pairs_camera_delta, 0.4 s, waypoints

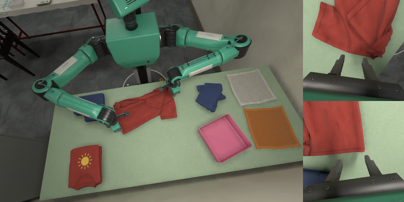R -213 158 872, 6 40 91, 48 79 -38, 59. L 141 -58 940, 6 40 91, -37 -84 40, 47. Base. Camera 947, -6 -40 -91

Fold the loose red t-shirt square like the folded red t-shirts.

R: position x=+0 y=+1 z=+0 rotation rx=+0.1 ry=-0.1 rz=+0.3 | L: position x=+0 y=+1 z=+0 | base forward=-25 left=+0 turn_left=+0.0
